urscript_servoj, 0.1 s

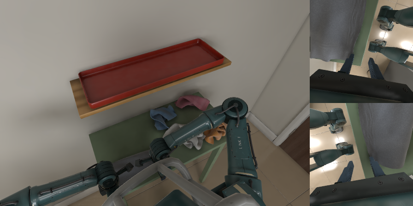R joints 107 35 -109 128 -83 75 -2, 321 -102 32, -3 0 -100, 100 1 -3, 48. L joints 103 35 -105 127 96 -78 0, 323 99 31, -3 0 -100, -100 0 3, 44. Torso joints 251. Base. Camera 53 44 836, 60 -29 -75, -44 -90 -1
servoj([1.8659, 0.6159, -1.8980, 2.2293, -1.4408, 1.3032, -0.0301]) # right
rq_move(143) # right
servoj([1.8024, 0.6160, -1.8352, 2.2171, 1.6782, -1.3570, -0.0084]) # left
rq_move(154) # left
set_torso([0.251])
set_base([0.000, 0.000, 0.0000])

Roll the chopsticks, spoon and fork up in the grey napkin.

servoj([1.9035, 0.6178, -1.8603, 2.2316, -1.4071, 1.3298, -0.0281]) # right
rq_move(58) # right
servoj([1.8381, 0.6085, -1.7960, 2.2166, 1.7100, -1.3809, 0.0002]) # left
rq_move(61) # left
